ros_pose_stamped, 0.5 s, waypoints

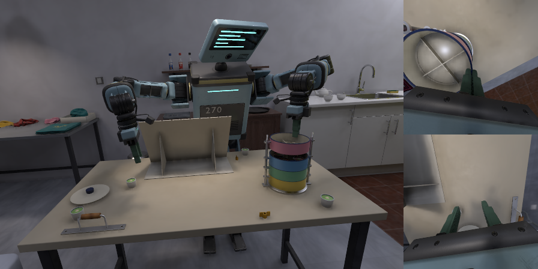R 561 -398 985, -2 14 -99, 99 14 0, 50. L 523 238 1022, 0 -1 -100, -68 73 -1, 2. Base. Camera 1328 -186 1287, -96 5 -29, 6 100 -5
right_pose: {position: {x: 0.5611, y: -0.3982, z: 0.9853}, orientation: {x: -0.655, y: -0.752, z: -0.044, w: 0.053}}
right_gripper: {position: 0.0495}
left_pose: {position: {x: 0.5226, y: 0.2382, z: 1.0221}, orientation: {x: -0.365, y: 0.931, z: -0.004, w: 0.000}}
left_gripper: {position: 0.0019}
base: {forward: 0.0000, left: 0.0000, turn_left: 0.000}

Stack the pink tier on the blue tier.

right_pose: {position: {x: 0.5610, y: -0.3983, z: 0.9853}, orientation: {x: -0.655, y: -0.752, z: -0.044, w: 0.053}}
left_pose: {position: {x: 0.5225, y: 0.2380, z: 1.0063}, orientation: {x: -0.365, y: 0.931, z: -0.006, w: 0.001}}
left_gripper: {position: 0.0002}
base: {forward: 0.0000, left: -0.0001, turn_left: 0.000}
